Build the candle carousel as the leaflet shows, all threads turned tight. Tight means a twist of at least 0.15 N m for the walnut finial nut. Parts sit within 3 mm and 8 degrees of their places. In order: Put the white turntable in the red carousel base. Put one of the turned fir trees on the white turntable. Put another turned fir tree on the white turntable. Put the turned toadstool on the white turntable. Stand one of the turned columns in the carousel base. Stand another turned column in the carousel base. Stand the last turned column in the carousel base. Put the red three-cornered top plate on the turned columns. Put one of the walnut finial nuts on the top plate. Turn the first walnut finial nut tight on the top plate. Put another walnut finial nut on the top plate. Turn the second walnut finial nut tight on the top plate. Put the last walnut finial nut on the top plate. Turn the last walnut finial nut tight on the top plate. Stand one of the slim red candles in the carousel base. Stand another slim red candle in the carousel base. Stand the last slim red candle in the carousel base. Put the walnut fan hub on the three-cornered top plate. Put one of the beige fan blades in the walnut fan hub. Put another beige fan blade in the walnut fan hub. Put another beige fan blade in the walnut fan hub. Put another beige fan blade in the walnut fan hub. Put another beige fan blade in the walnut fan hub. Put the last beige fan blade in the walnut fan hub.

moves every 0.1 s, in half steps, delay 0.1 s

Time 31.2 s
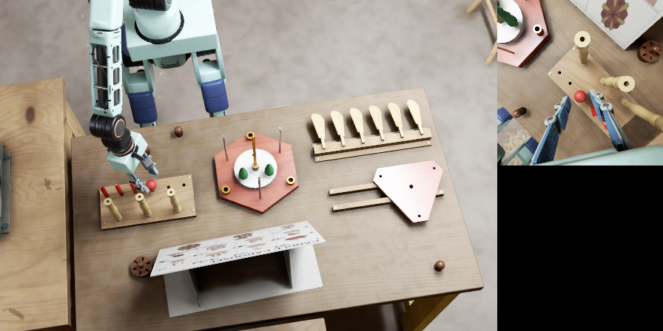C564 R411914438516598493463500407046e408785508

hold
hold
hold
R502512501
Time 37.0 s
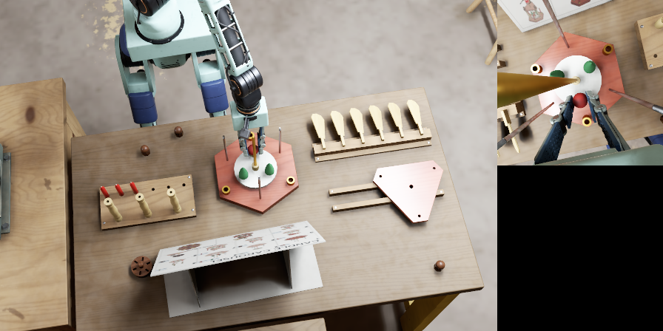C564 R485917462503598482401500484030e451783525

hold
hold
R500500500500500500513
hold
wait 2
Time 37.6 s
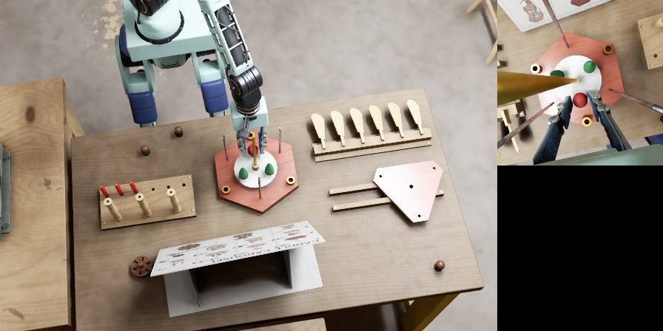C564 R485917462503598482401500484043e451783525

R500488500
R500464500500502500500
R500434500500504500500
R499408502504504500500
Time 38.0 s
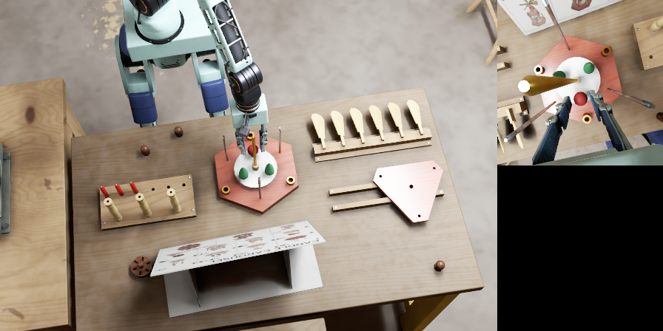C564 R485910462503598482401500486043e448780529

R500388500504506500500
R500380500506508501500
R500376500506508501500
R496374498506508501500
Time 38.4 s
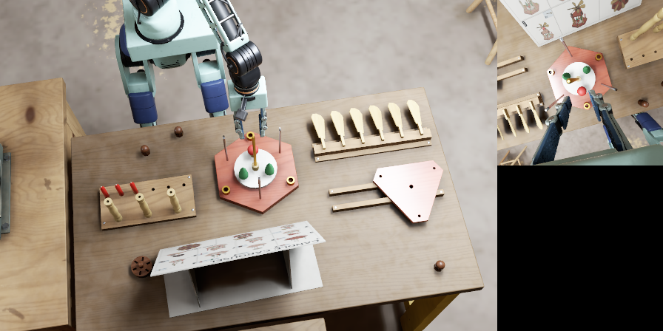C564 R485888463503599485400501490043e440776535

R477392484506508501500
R447422460508510501500
R421462440508510501496
R406504430508508501500e507510464
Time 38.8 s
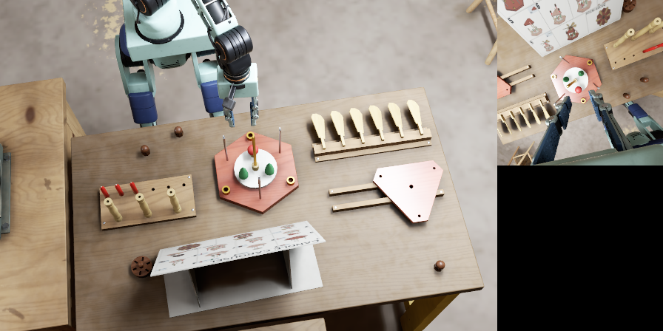C564 R475867455502599490400501498043e433773537

R401530427506508501500
R403538426504508500500
R401538425504508500500
R402536428504508502500
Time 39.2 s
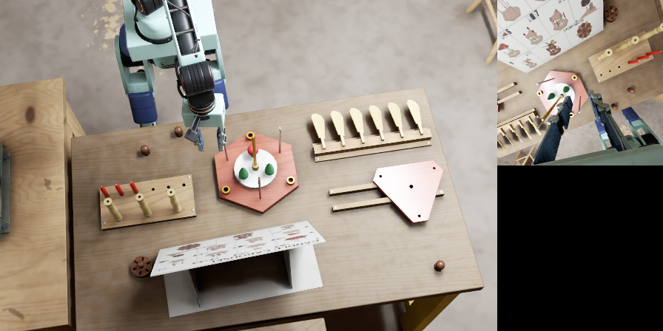C564 R454874439501600495400502503039e435777526

R404540429504508502500
R410542431504506502500
R422548443504506502500
R442556458502506501500
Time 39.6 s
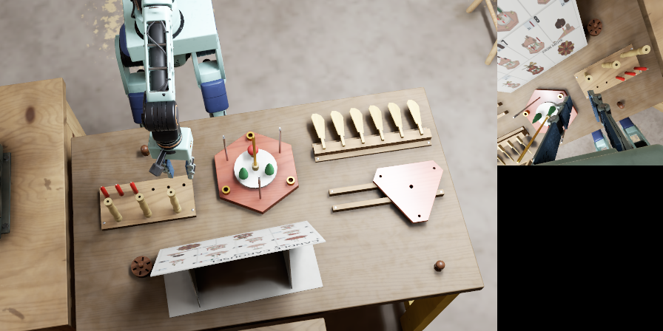C564 R437882426500600498400500508039e434783513

R467552475500506500500
R487542490500504500500
R496528498
R500512500
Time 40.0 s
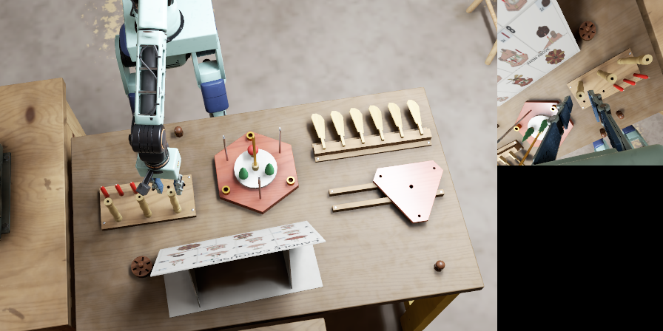C564 R430893421500600500401500511039e433790503

hold
hold
hold
hold
R500520500
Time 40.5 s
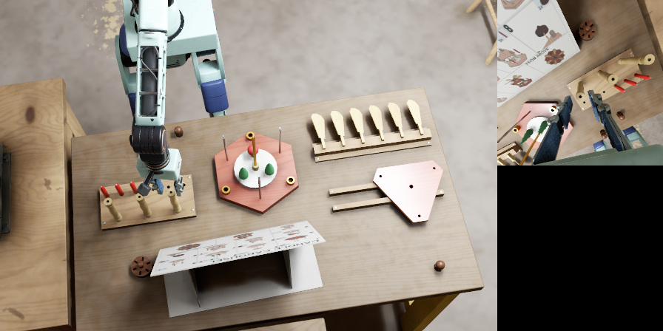C564 R430893421500600500401500511039e433790504

R499540502
R499550502
R500550500
R500542500
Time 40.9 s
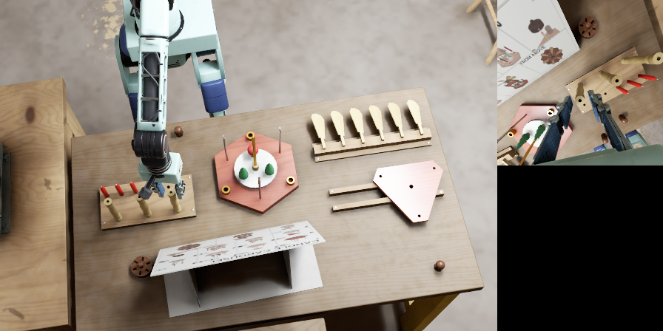C564 R430901422500600500401500511039e434793501

R500532500
R500514500
hold
hold
